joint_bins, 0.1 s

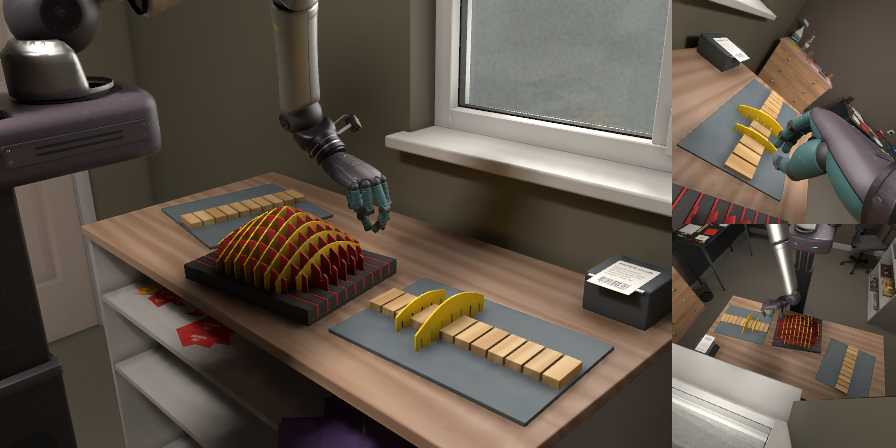R joints 12 75 25 91 87 -72 -20, 525 -91 168, 1 -21 -98, 8 -97 21, 9, tips 15 35 125, 24 59 126, 7 59 125, -10 40 66, -22 39 59. Torso joints 933. Base. Camera -290 -931 632, 61 70 -37, 74 -67 -4

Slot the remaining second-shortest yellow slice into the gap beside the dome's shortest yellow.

134 130 123 123 125 134 123 25 128 128 128 128 128 128 128 128 128 128 128 128 128 128 128 128 128 128 128
